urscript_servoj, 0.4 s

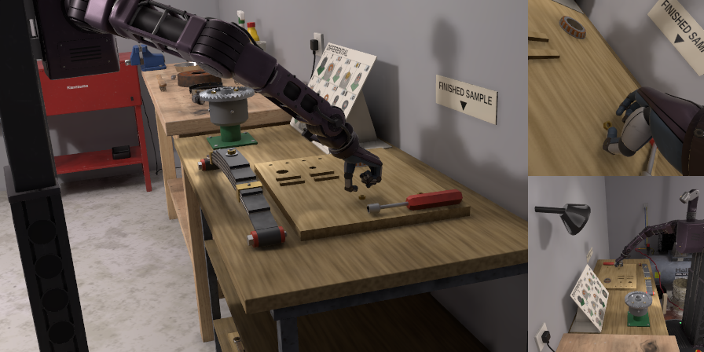R joints 66 57 -107 63 93 -13 2, 544 -386 41, 0 0 -100, 99 12 0, 13, tips 14 21 90, 14 58 91, 5 36 63, -8 34 56, -18 33 50. Torso joints 790. Base. Camera -142 -1528 514, 35 88 -31, 92 -39 -7
servoj([1.1505, 0.9864, -1.8754, 1.1060, 1.6287, -0.2327, 0.0293])
rq_move(213)
set_thumb([0.014, 0.021, 0.090])
set_index([0.014, 0.058, 0.091])
set_middle([0.005, 0.036, 0.063])
set_ring([-0.008, 0.034, 0.056])
set_little([-0.018, 0.033, 0.050])
set_torso([0.790])
set_base([0.000, 0.000, 0.0000])

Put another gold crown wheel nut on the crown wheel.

servoj([1.0758, 0.9412, -1.8267, 1.0241, 1.6955, -0.2101, -0.0457])
set_thumb([0.014, 0.022, 0.090])
set_middle([0.005, 0.037, 0.063])
set_base([0.000, 0.000, 0.0001])
